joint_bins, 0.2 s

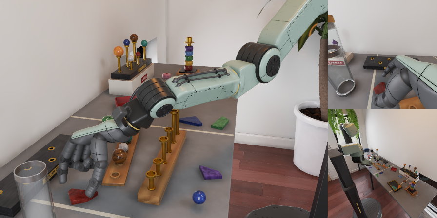R joints -45 44 47 -30 -52 87, 711 541 41, 20 49 -85, 93 -37 1, 42, tips 20 14 149, 20 97 150, 8 52 89, -13 48 80. Torso joints 655. Base. Camera 431 1057 452, 14 -91 -38, -99 -16 0

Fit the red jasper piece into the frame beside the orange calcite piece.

128 128 126 127 130 129 92 128 128 128 128 128 128 128 128 128 128 128 128 128 128 128 128
